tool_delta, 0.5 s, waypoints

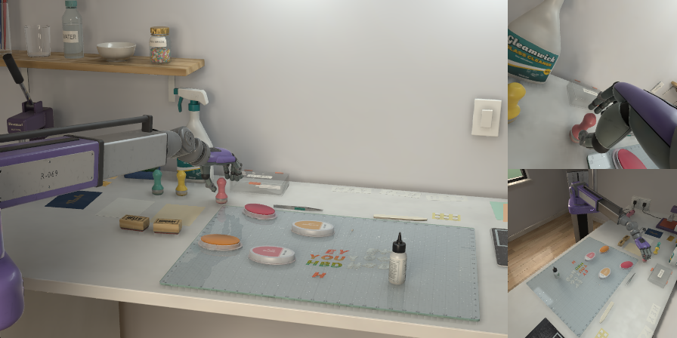R -81 650 1984, 18 93 32, 66 -35 66, 43, tips 15 18 122, 21 76 123, 4 77 123, -12 79 120, -28 80 106. Camera 709, 0 30 96, 100 -1 0

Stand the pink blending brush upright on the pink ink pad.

R500499502500500500496t500503500i500496500m500496500r500494500l501497501
